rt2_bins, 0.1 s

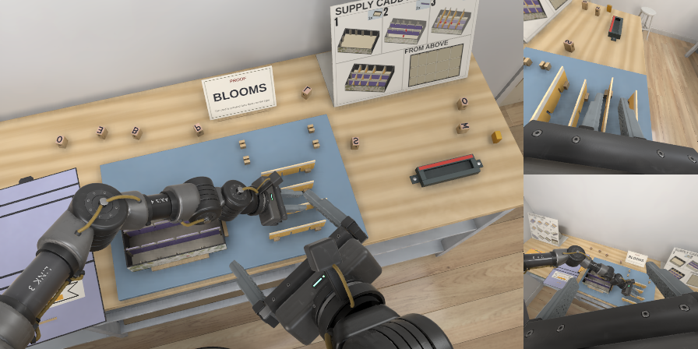R 394 -93 1510, 52 65 -55, 84 -50 20, 110. L 652 -89 906, 41 -69 -59, -86 -51 0, 26. Base. Camera 250 -121 2072, 35 11 -93, 29 -96 -1

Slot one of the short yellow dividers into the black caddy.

0 128 128 128 128 128 128 0 127 129 119 128 128 128 195 128 128 128
